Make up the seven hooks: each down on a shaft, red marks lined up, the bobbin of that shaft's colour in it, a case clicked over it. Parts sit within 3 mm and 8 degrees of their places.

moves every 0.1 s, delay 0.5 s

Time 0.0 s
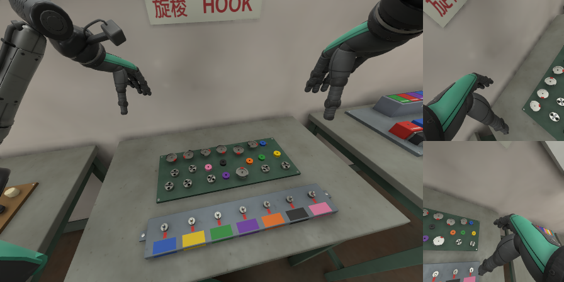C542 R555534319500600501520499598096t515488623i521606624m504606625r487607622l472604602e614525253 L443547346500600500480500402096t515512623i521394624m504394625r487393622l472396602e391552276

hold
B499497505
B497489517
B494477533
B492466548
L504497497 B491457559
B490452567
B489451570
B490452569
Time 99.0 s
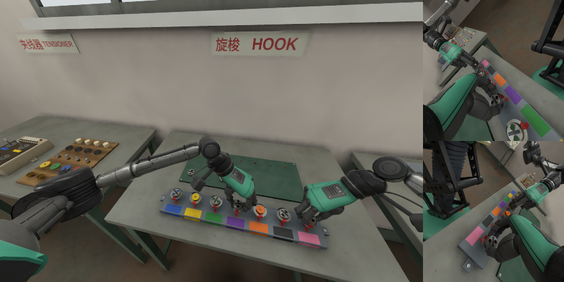C539 R573612298501600500400501498023t515528624i523565625m506567625r490543556l478542551e624560224 L519612308500600500409500541023t516472625i524434625m507433625r490457556l478459551e421571292

R500492499t500496500i500506500m500505500r500498504l500499503 L500492500t500505500i500496500m500496500r500502504l500500502
R498486500i500504500r500499503 L502486499m500498500l500501503
R488488502m500501500r500498507l501498506 L511488495r500502507l501502506
R479496502r500500504l500499504 L519496492l500501504e515499507
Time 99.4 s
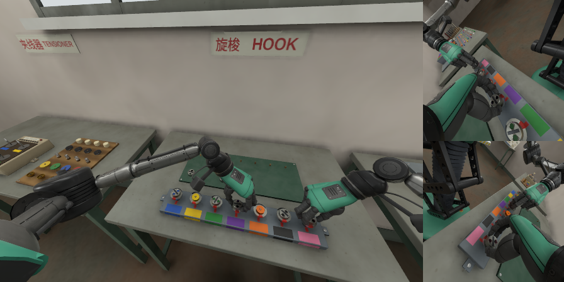C539 R573613298501600500400501498027t515526625i524567625m506569625r490543556l478542551e624560224 L519612308500600500409500541027t515474625i524432625m507431625r490457556l478459551e420571292

R482501502500500501500r500500504l500500503 L517501494r500500504l500500502
R490502501r500500502l500500502 L509502497r500500502l500500502
R497506500r500500502 L503506498r500500502
R499511499 L500511499r500500502
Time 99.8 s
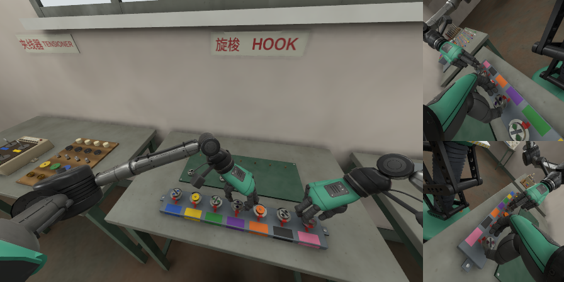C539 R572609298501600500400501498036t515522625i524572625m506574625r490542559l478541553e624559224 L520609308500600500409500540035t515478625i524428625m507428626r490459559l478459553e421570293

R500515499r500499501l501500501 L500513500l501500502
R500519500r500499501 L500518500499500500500
R501519500 L500518501
R502519501r500500501l500499501 L499518502
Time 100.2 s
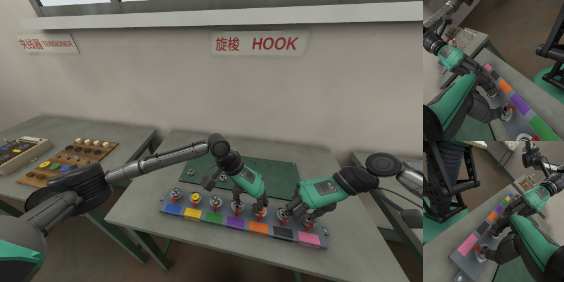C539 R566609299500600500400500498036t515522625i524572625m506573625r490541564l478540558e623561226 L526609306500600500409500541036t515479625i524428625m507428626r490460564l478460557e425570295

Rt502502501
Lt502498501
R502516500 L500515502t503498501
R502505500 L500504502
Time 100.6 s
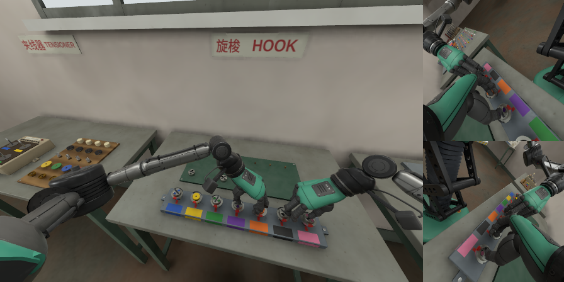C538 R566610300502600502400502498037t514520624i524572625m506573625r490540565l479540559e623562228 L527610307500600502409499541037t514480624i524428625m507428626r490459566l479461559e427571296

R500493502t502502501 L498492503
R491489510499499503500t503501501 L491488510498504498500
R479489517500497502500 L481489517499509498500
R466495525500495501500t500499500 L469495525500513499500t499501500
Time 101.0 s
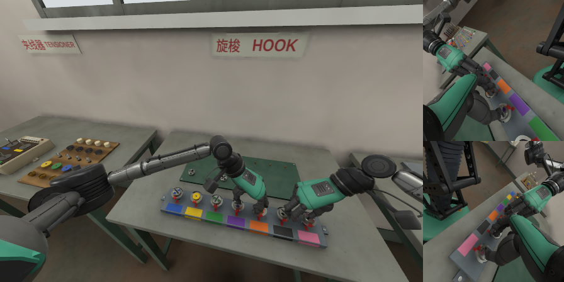C538 R567610300503600502400503498037t514521624i524572625m506573625r490541566l479539560e623562228 L527610307499600502409498540036t514479624i524428625m507428626r490459566l479460559e427571296

R458498533500495501500 L462498533500516499500
R455500537500494500500t499499499 L460500537500518500500
R455500537500494500500e466507549 L460501537499519501500
R455502537501494500500t499500500e464503546 L460500537500519501500
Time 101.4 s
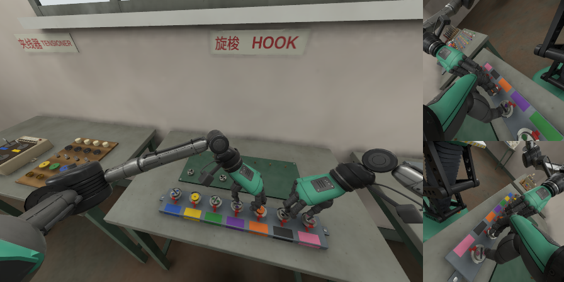C539 R563607301501600500400501497035t516522625i524572625m506573625r490541566l479539560e621562228 L523607308499600500410499544035t516478625i524428625m507428626r490459566l479460559e425569295

R455505536501494500500e460501543 L460500536500518500500
R455509536501494500500 L459507536500518501500
R455511536501494501500 L459513536500519501500
R457513535501494501500 L462516535500518501500
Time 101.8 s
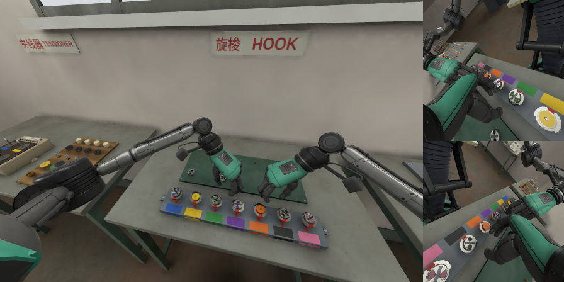C539 R546607314500600499401500488036t516522624i524572625m506573625r490541566l479539560e611569246 L508606321500600500423500564036t515478625i524428625m507428626r490459566l479460559e422567295

R460512533501495500500 L465515533501516501500
R469510526501496500500 L472512525501513501500
R479507518 L480508517501510501500
R490504509 L490504508
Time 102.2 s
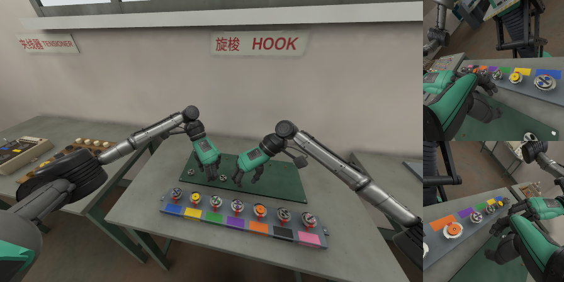C539 R527609330501600499402500479036t515521625i524572625m506573625r490541566l479539560e593570265 L490608337501600499443501582036t515478625i524428625m507428626r490459566l479460559e423562298

L498501503
R501500500501500500500
hold
hold
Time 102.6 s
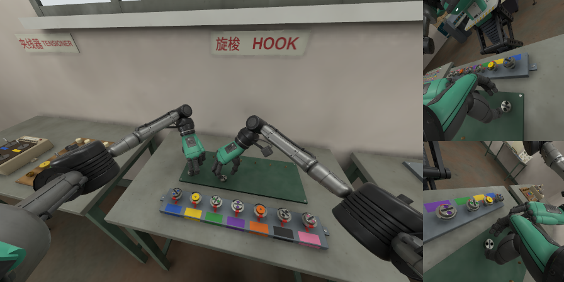C539 R511614341500600499404500472036t515521625i524572625m506573625r490541566l479539560e572566277 L477614348501600499461501592036t515478625i524428625m507428626r490459566l479460559e430559301

hold
hold
R501516500 L500516499
R501530500 L499529500
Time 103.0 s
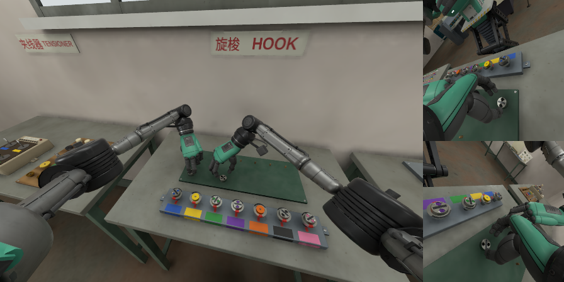C539 R509614343500600500404500472036t515521625i524572625m506573625r490541566l479539560e567565279 L475615350501600500464500593036t515478625i524428625m507428626r490459566l479460559e432558302

R500524500 L499524500
R499508501
R500500500
hold
Rt500503500i500497500m500497500 Lt500496500i499503500m500503500
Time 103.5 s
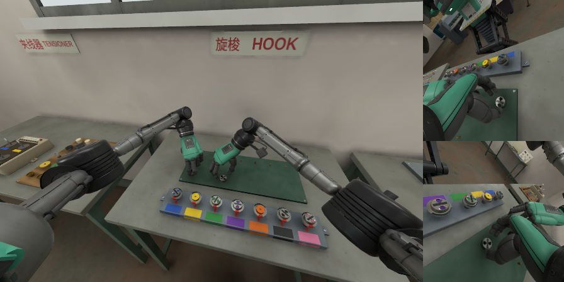C539 R510619343500600500404500472036t515521625i524572625m506573625r490541566l479539560e567565279 L475619350500600500464500593036t515478625i524428625m507428626r490459566l479460559e433559302

R500500500500499500500t500509500i500492500m500492500 L500500500500501500500t500491500i499509500m500509500
R500500500500498500500t500512500i500488500m500488500 L500500500500502500500t500488500i500512500m500513500
R499500500500498500500t500503500i500497500m500497500 L501500500500502500500t500496499i500502499m500502499
Rt500506498m500499499r500500499l500501499 Lt500492497i500500499m499502498r500500498l500500499
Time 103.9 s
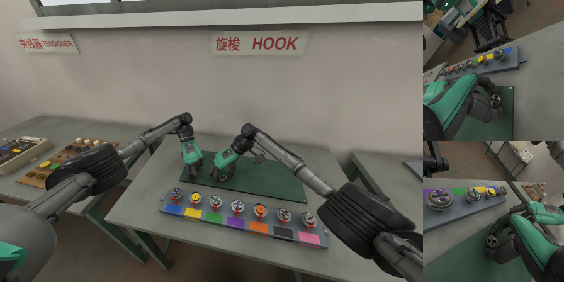C539 R510623343500600500404500472036t515521625i524572625m506573625r490541566l479539560e565567278 L475623350500600500464500593036t515478625i524428625m507428626r490459566l479460559e435561302

R500500500t501512496i499499498m500498497r500500497l501500497 L500500500t501486495i499501498m499503497r500500497l500500497
R500498500t501513496i499496498m500495497l501500497 L499497500i499504499m499506498e498495502
R500486500r500500497l501500497 L500486500i499506498m500508497r500500497l501500497
R501474498t500507498r500500497l501500497 L500475498500499500500r500500497
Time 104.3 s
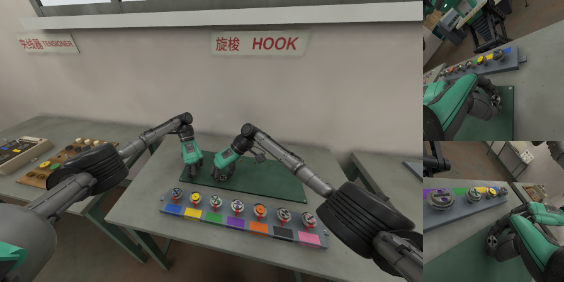C539 R510622343500600500404500470024t515526625i524565626m506566626r490541566l479539560e565567278 L475623350501600500465500594024t515474626i524435626m507434627r490459566l479460559e435561302

R509474488502502502500m500494499e532503491 L501475490501494498500t500490498i499507499l501499498
R518480477504505504500r500500497l500500498 L502480480501487495500t500489497i499506499r500500497l500500498
R526481465505507506500t500509498r500500497l500500498 L504480469501481492500
R530477458506508507500t501511497i499495499m500494498l500501498 L505477463501477490500t500488497i499505499m500506498r500499497l500500498
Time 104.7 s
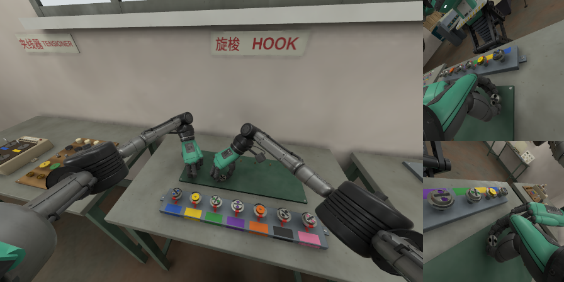C539 R510622343500600500405500470023t515529624i524567625m506568625r490540563l479539557e564566278 L475622350500600500466500594023t516471624i524433625m506432625r490460563l479460557e435560302

R533483453506509508500t501512497i499494499m500493498r499501498l500501498 L505482458501474489500
R535492450506509509500r499501498 L506492456500473487500
R535499450506509510500l500501499 L506499456498473486500r500499498l500499499e447495455
R534501452506509509500r500501499e545495431 L506500458497474486500
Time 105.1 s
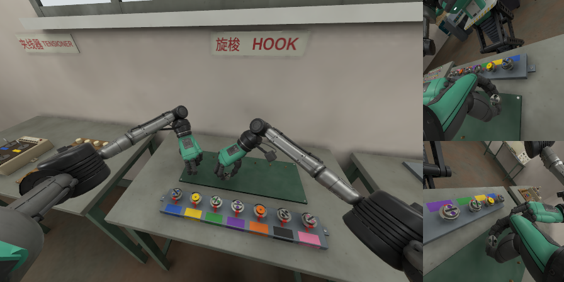C539 R514612337497600504403498474024t515528624i524566625m506567625r491540560l479539554e576568274 L476613345505600502454501589023t516472624i523434625m506433625r490460560l479460554e425560299

R528504461504508508500l500501499 L505502465497478489500
R520506472503505506500 L504505474498484492500r499499499l500499499
R511507485501503503500r500501499 L502506486498491495500
R505504495500501501500t500510498i500496499m499495498l500501500 L500504496
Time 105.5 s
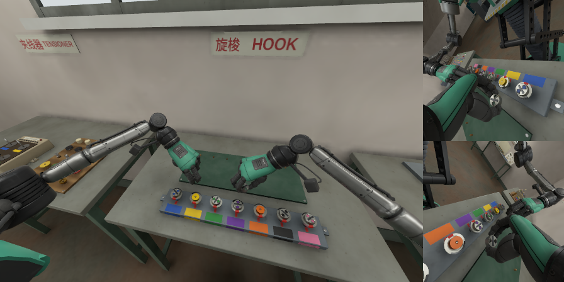C539 R528606318486598515402488486023t515528624i523565625m507567625r490541557l479540552e602575253 L479607328519598508426509567023t515472624i523434625m506433625r490459558l479460552e402562285

Rt500508498i500497499r500501499
R500500501
Rm500495498
hold
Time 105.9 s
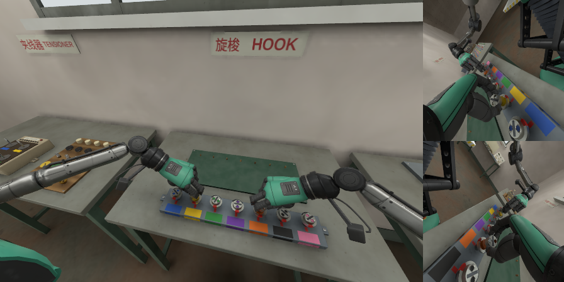C539 R538608304478595523403478495023t515528624i523565625m507567625r490542557l478541551e617572229 L482608315529595512412521543023t515472624i523434625m506433625r490458556l478458551e386557270

hold
hold
R500505501 L501504500
R499509502 L501508500
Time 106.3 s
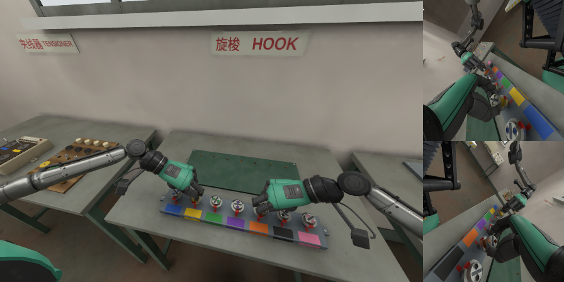C539 R539608303477595523403478495023t515528624i524565625m506567625r490543556l478542551e618571226 L482609314530595511412523542023t515472624i523434625m506433625r489457556l478458551e385556268

R497507503499500500500 L503507500
R496502504497500498500 L506503502499500502500
R496500505493500493500 L507500503497500509500
R496500505488500488500 L506500502494500517500
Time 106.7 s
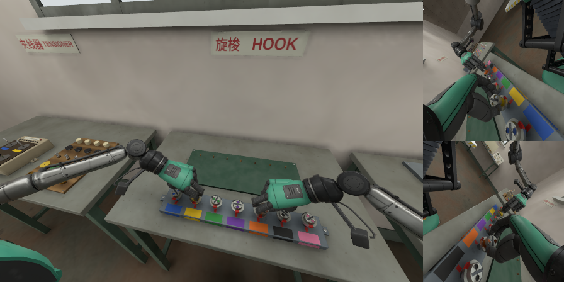C539 R539609304477595523403478495024t515528624i524565625m506567625r490543556l478542551e618571226 L482609314530595511412523542023t515472624i523434625m506433625r489457556l478458551e386556268

R496501504485500485500 L505501502493500520500
R498502503486500486500t501510498 L504502502493500519500
R499502501491500491500t501511497i499496499m500494498 L502501501496499512500
Rt501512497
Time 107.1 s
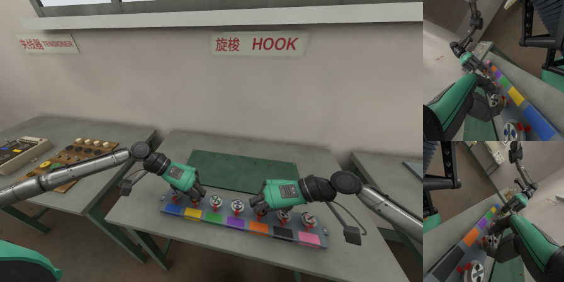C539 R538611305479596520402480496024t515528624i524565625m506567625r490543556l478542551e616573228 L483611315528596510412521542023t515472624i523434625m506433625r489457556l478458551e387558269

L499499499500500501500
Rt500509498m500495498 L500499499
Ri500497499
L500500500
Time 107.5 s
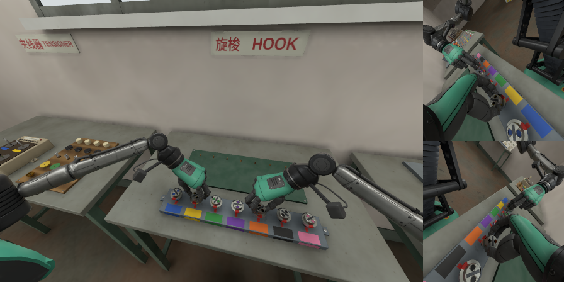C539 R537612306499600501400499498023t515528624i524565625m506567625r490543556l478542551e611573241 L484612315502600500409502541023t515472624i523434625m506433625r489457556l478458551e395561278

hold
Rt500504499i499498500m500497499 Lt500494499i500503499m500503499
R500500499t501500500i499500500m500499500 L499501499t501500500i500501500m500501500
Rt500499500i500501500m500501500 Lt500501500i500499500m500499500
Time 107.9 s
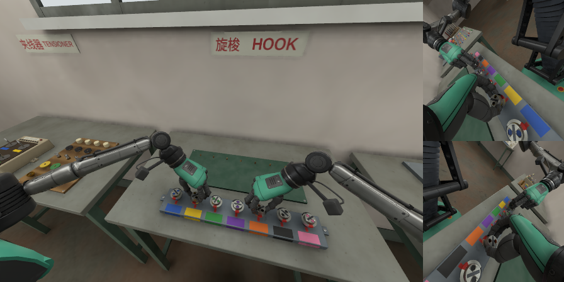C539 R537612306500600500400500498023t515528624i524565625m506567625r490543556l478542551e611573243 L484612315500600500409500540023t515472624i523434625m506433625r489457556l478458551e396562280

Rt500499500i500502500m500502500 Lt500501500i500498500m500498500
R500500500t500498500i500502500m500503500 Lt500501500i500497500m500497500
Rt500497500i500503500m500503500 Lt500502500i500497500m500497500
R500496500t500496500i500503500m500503500r500500501l500500501 L500495500t500503500i500496500m500497500
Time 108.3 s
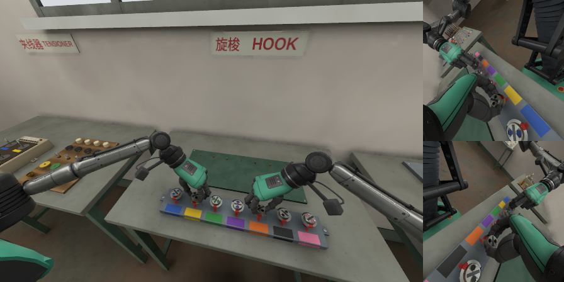C539 R537612306500600500400500498024t515527624i524566625m506567625r490543556l478542551e611573243 L484612315500600500409500540024t515473624i523434625m506433625r489457556l478458551e396562279

R500488500i500503500r500497503l500500503 L500488500t500504500r500502503l500500502
R494486500r500498506l501498505 L506486498r500502506l501502505
R484492501i500502500r500499504l501496504 L516492494i500499500r500501504l500501503
R481499502r500500503l501498503 L519499493r500499505l501502505
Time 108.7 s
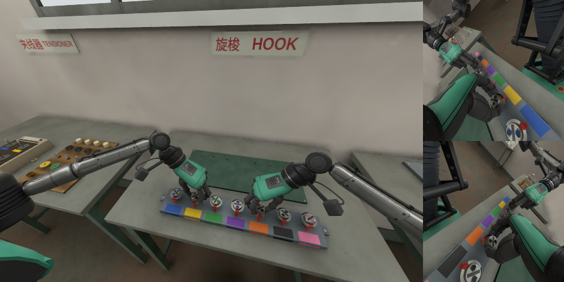C539 R537612305500600500400500498029t515525624i524568625m506570625r490543556l478542551e611573242 L484612315500600500409500540028t516474624i523432625m506430625r489457556l478458551e396562279

R487501502r500500502l501499503 L513502496r500500505l500500503
R494504500r500500502l500500502 L506504499l500500502
R498509500r500500502l500500502 L502508499l500500502
R500513499r500500502l500500502 L500512499
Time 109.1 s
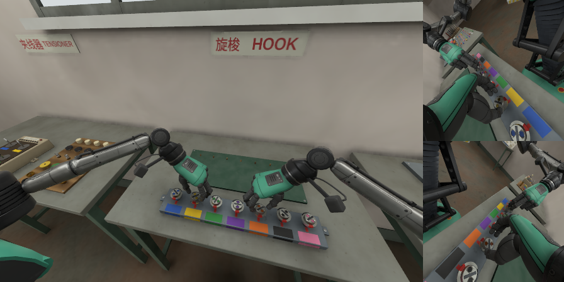C539 R536608305500600500400500498035t515522624i524571625m506572625r490540560l478541555e611572243 L486608315500600500408500540035t515478624i523428625m506428625r490459560l478459554e396561280

R500517499r500500502 L499516500r500500501
R500519500r500500502 L499518501t500499500l501501501
hold
L499517501
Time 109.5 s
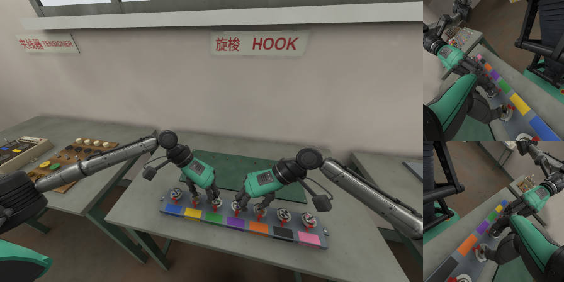C539 R531609306500600500400500498036t515521624i524572625m506572625r490540563l479539558e608574246 L490610313500600500409500540035t515478624i524428625m506428625r490459565l478460558e399563282

Lt501499501
R501518501t502501502 Lt501499502
R501511501t502492502i500507500m500508500 L499509501t501507502i500493500m500493500
R501498501t502484502i500513500m500513500 L499496501t501514502i500487500m500487500
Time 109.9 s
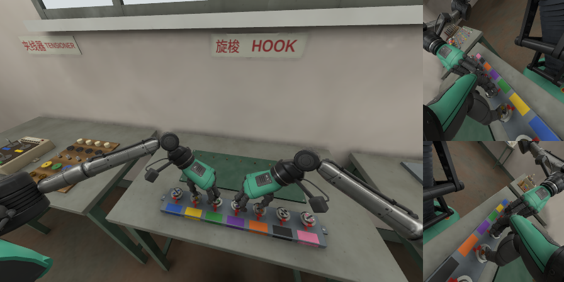C538 R531611308502600502400502498037t514521623i524572625m506572625r490540566l479539560e607575248 L491611315499600502408498540037t514479623i524428625m506428625r490459566l478461559e400564284

R508490500498501503500t503477500i500515500m500515500 L494488504498499497500t502521500i500484500m500484500
R521487498499503503500t501482499 L486485507499497497500
R537485494500505502500t499495499 L475486508499495499500t500505499i500495500
R551485492500506501500t499502500e527478469 L465485511500494500500t500499500e479480486
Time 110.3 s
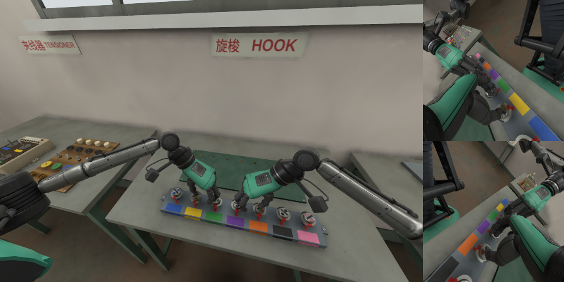C538 R531610307503600502400503498036t514521624i524573625m506572625r490540566l479539560e607574248 L491611314498600502408497540037t514479624i524428625m506428625r490460566l479461560e400564284

R559484493500508500500t499504500 L460485514500492500500
R562485493500508500500 L459485516500492500500t500498500
R562485493499508500500 L458485516499492500500
R562485493499508500500 L458484516500492500500
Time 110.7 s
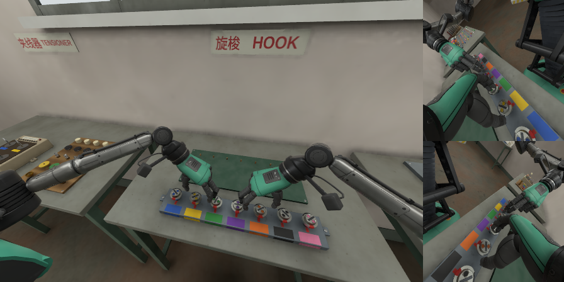C539 R536606305500600500400500501073t516500624i524588625m506588625r490540566l479539560e610572244 L487606314500600500407500538072t516499624i524411625m506411625r490460566l479461560e397562280

R560485493500508499500 L459485515500492500500
R557485493500508499500 L461486514500492500500
R549487494499507500500 L466488513500493500500
R536491496499505500500 L475491510499495501500
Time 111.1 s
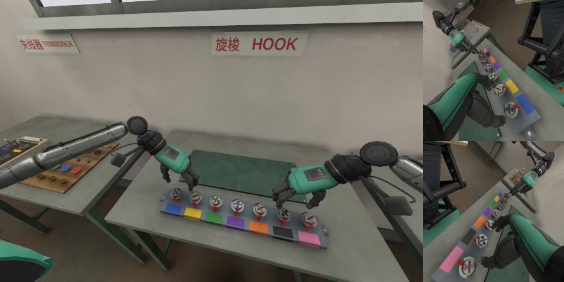C539 R561600303500600501401500512070t515504624i524589625m506589625r490540566l479539560e621563230 L470600320500600500404500527070t516496624i524411625m506411625r490460566l479461560e388554274

R522495498 L485495506499497501500
R509498500500501499500 L494498503
R502500500
hold
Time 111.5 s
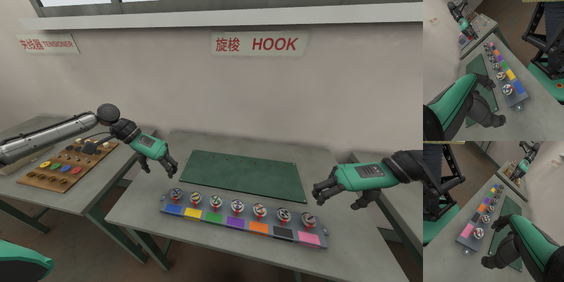C539 R586593300500600501403500524070t515504624i524589625m506589625r490540566l479539560e627551218 L453593327501600501401501516070t516496624i524411625m506411625r490460566l479461560e382546266

hold
hold
hold
hold
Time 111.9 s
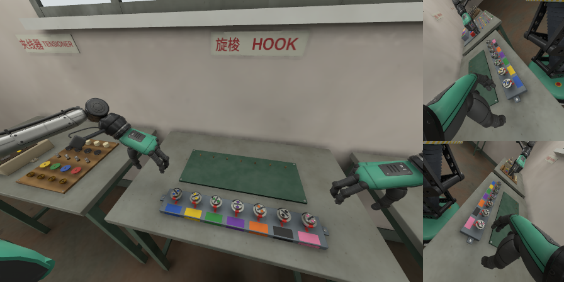C539 R594591300500600500404500527070t515504624i524589625m506589625r490540566l479539560e628547214 L447591329500600500401500512070t516496624i524411625m506411625r490460566l479461560e381543264

hold
hold
hold
hold
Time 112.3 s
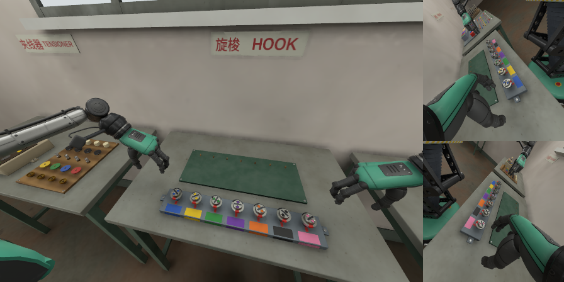C539 R594591300500600500404500527070t515504624i524589625m506589625r490540566l479539560e628547214 L447591329500600500401500512070t516496624i524411625m506411625r490460566l479461560e381543264

hold
hold
hold
hold
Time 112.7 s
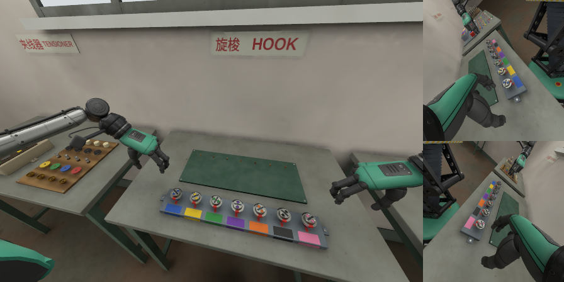C539 R594591300500600500404500527070t515504624i524589625m506589625r490540566l479539560e628547214 L447592329500600500401500512070t516496624i524411625m506411625r490460566l479461560e381543264

done
